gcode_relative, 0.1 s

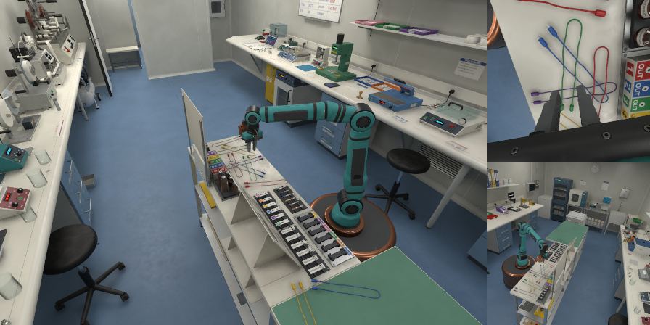R 625 -295 154, 1 -4 -100, 99 17 0, 24. Camera 1104 882 981, -28 -76 -59, -94 35 -1

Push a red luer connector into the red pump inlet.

G91 G1 X4.0 Y6.7 Z-4.5 A1.2 B-0.2 C-6.6 S24.4
